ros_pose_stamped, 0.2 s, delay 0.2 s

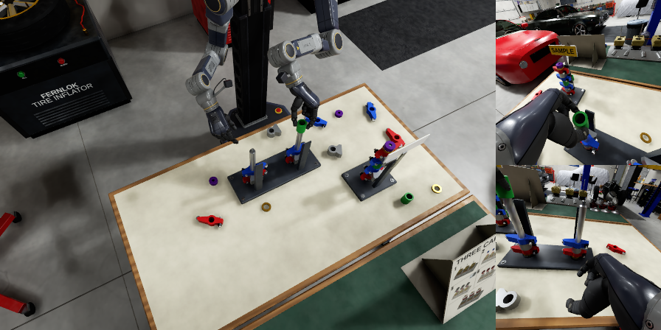R 381 -333 110, 16 44 -88, 94 -34 0, 32, tips 15 15 124, 15 79 125, 6 44 74, -10 40 66, -21 39 59. L 545 -152 252, 31 -32 -90, -71 -70 1, 14, tips 16 -27 124, 15 -68 125, 6 -45 63, -10 -43 56, -22 -42 51. Base. Camera 1032 -596 1094, -45 21 -87, 47 88 -2
right_pose: {position: {x: 0.3814, y: -0.3330, z: 0.1103}, orientation: {x: -0.795, y: -0.556, z: -0.197, w: 0.139}}
right_gripper: {position: 0.0320}
right_thumb: {thumb_x: 0.0151, thumb_y: 0.0145, thumb_z: 0.1241}
right_index: {index_x: 0.0147, index_y: 0.0793, index_z: 0.1253}
right_middle: {middle_x: 0.0060, middle_y: 0.0437, middle_z: 0.0743}
right_ring: {ring_x: -0.0096, ring_y: 0.0400, ring_z: 0.0660}
right_little: {little_x: -0.0209, little_y: 0.0391, little_z: 0.0594}
left_pose: {position: {x: 0.5449, y: -0.1522, z: 0.2517}, orientation: {x: 0.898, y: -0.377, z: 0.210, w: 0.091}}
left_gripper: {position: 0.0145}
left_thumb: {thumb_x: 0.0163, thumb_y: -0.0267, thumb_z: 0.1244}
left_index: {index_x: 0.0146, index_y: -0.0676, index_z: 0.1253}
left_middle: {middle_x: 0.0064, middle_y: -0.0447, middle_z: 0.0631}
left_ring: {ring_x: -0.0102, ring_y: -0.0429, ring_z: 0.0557}
left_little: {little_x: -0.0220, little_y: -0.0418, little_z: 0.0511}
base: {forward: 0.0000, left: 0.0000, turn_left: 0.000}

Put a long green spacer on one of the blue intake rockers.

right_pose: {position: {x: 0.3814, y: -0.3328, z: 0.1104}, orientation: {x: -0.795, y: -0.556, z: -0.197, w: 0.139}}
right_thumb: {thumb_x: 0.0144, thumb_y: 0.0144, thumb_z: 0.1241}
right_index: {index_x: 0.0147, index_y: 0.0795, index_z: 0.1253}
right_middle: {middle_x: 0.0060, middle_y: 0.0437, middle_z: 0.0744}
right_ring: {ring_x: -0.0097, ring_y: 0.0399, ring_z: 0.0660}
right_little: {little_x: -0.0214, little_y: 0.0391, little_z: 0.0588}
left_pose: {position: {x: 0.5444, y: -0.1517, z: 0.1939}, orientation: {x: 0.898, y: -0.378, z: 0.209, w: 0.091}}
left_gripper: {position: 0.0005}
left_thumb: {thumb_x: 0.0180, thumb_y: -0.0424, thumb_z: 0.1204}
left_index: {index_x: 0.0175, index_y: -0.0520, index_z: 0.1211}
left_middle: {middle_x: 0.0064, middle_y: -0.0448, middle_z: 0.0631}
left_ring: {ring_x: -0.0105, ring_y: -0.0422, ring_z: 0.0559}
left_little: {little_x: -0.0216, little_y: -0.0418, little_z: 0.0512}
